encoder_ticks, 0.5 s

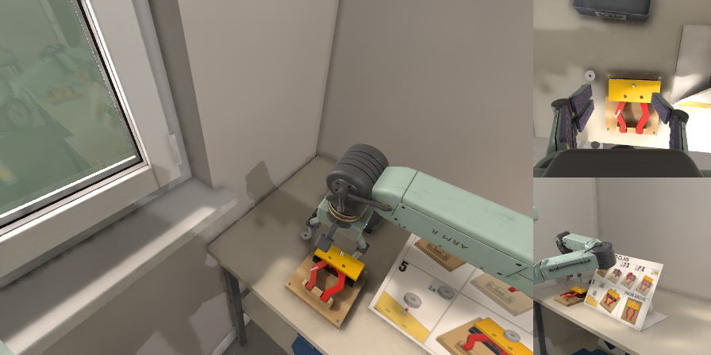R joints 60 99 -75 136 -87 88 -91, 604 59 109, 26 3 -97, -18 -98 -8, 92. Torso joints 610. Base. Camera 232 40 571, 68 36 -64, 47 -89 0
2735,3178,1190,3598,1055,3053,1008,92,610,0,0,2048

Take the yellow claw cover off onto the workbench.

2808,3166,1219,3660,1035,3046,1016,120,610,0,0,2048
